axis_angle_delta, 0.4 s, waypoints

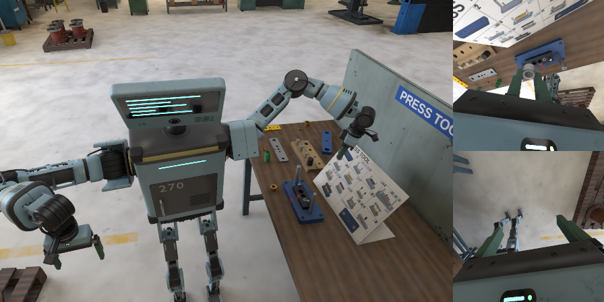R 345 -350 315, 0 0 -100, 0 -100 0, 110. L 80 702 301, -17 -18 -97, 73 -68 0, 24. Base. Camera 939 -60 1087, -77 21 -60, 26 96 0

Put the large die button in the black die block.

right position: 0.0 -0.1 0.0
left position: -2.7 -6.6 -9.1; rotation: 0.00 0.00 -1.00 28.3; gripper: 0.0
